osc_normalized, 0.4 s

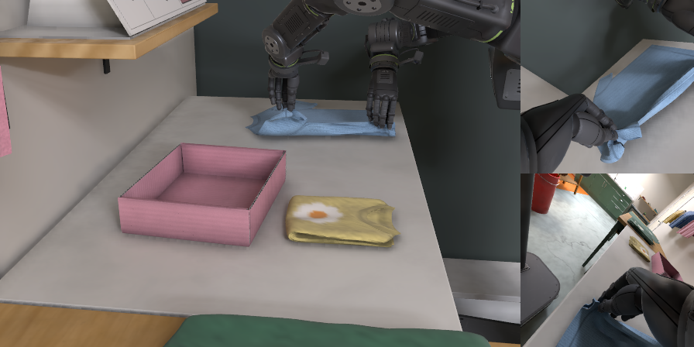R 327 -26 37, 0 -3 -100, -15 99 -3, 0, tips 13 36 105, 18 45 106, 2 42 106, -10 39 103, -23 40 92. L 535 41 77, 2 -5 -100, -27 96 -5, 0, tips 14 -34 105, 19 -44 106, 3 -39 105, -10 -38 102, -23 -40 92. Base. Camera 195 1299 429, 29 -88 -37, -95 -31 -1

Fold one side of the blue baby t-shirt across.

[0.001, -0.007, 0.004, 0.000, 0.000, 0.000, 1.00, 0.000, 0.000, 0.000, 0.000, 0.000, 0.000, 0.000, 0.000, 0.000, 0.000, 0.000, 0.000, 0.000, 0.000, 0.000, -0.001, -0.005, 0.007, 0.007, 0.003, -0.009, 1.00, 0.000, 0.000, 0.000, 0.000, 0.000, 0.000, 0.000, 0.000, 0.000, 0.000, 0.000, 0.000, 0.000, 0.000, 0.000, 0.000, 0.000, 0.000]
